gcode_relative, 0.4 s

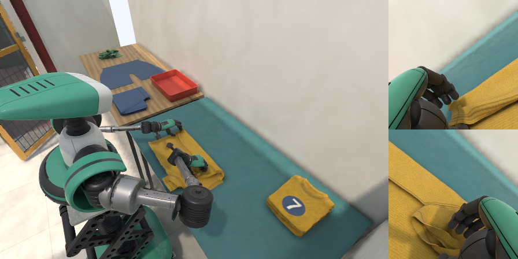R 459 -108 836, 5 0 -100, 100 0 5, 38, tips 15 20 124, 21 74 125, 4 73 125, -12 73 122, -28 76 109. L 525 212 832, 49 0 -87, -87 0 -49, 39, tips 15 -20 124, 21 -73 125, 4 -74 125, -13 -74 121, -28 -76 109. Base. Camera 96 -683 1717, 40 64 -66, 84 -54 -2

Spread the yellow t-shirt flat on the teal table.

T1 G91 G1 X-19.2 Y-0.2 Z11.1 A-0.1 B2.7 C0.0 S38.4
T2 G91 G1 X-20.8 Y-0.4 Z11.3 A-0.1 B1.6 C0.0 S38.8
